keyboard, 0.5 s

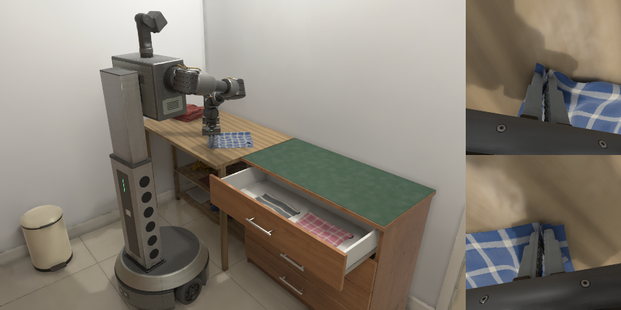R -143 875 2081, 0 100 0, -100 0 -3, 5. L -158 876 2284, -1 100 0, 100 1 3, 5. Base. Camera 1670, -1 41 91, 100 2 0

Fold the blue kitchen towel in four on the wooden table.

R> w1 k1 x5 L> x1
